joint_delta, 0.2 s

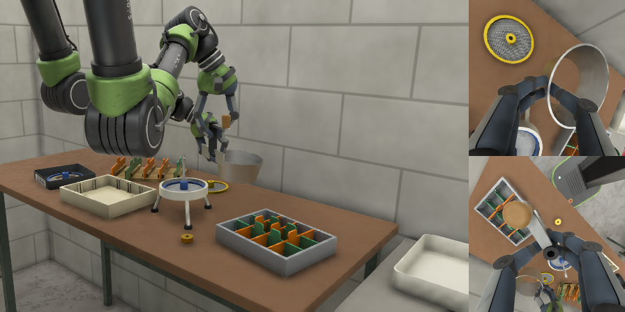R joints -41 7 117 -37 -104 -127, 433 10 300, -3 2 -100, -89 46 3, 6, tips 0 -10 144, 12 13 145, -12 12 146. L joints 19 11 78 58 -61 86, 642 296 147, 43 -7 -90, 55 -77 33, 0, tips 0 7 144, 12 -6 145, -12 -7 146. Torso joints 834. Base. Camera -125 -812 497, 58 77 -25, 80 -59 3

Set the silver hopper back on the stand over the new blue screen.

R499499501499499500494t500529482i500474485m500477489 L521446622495446550501t500470479i500523486m500525486 B500500500
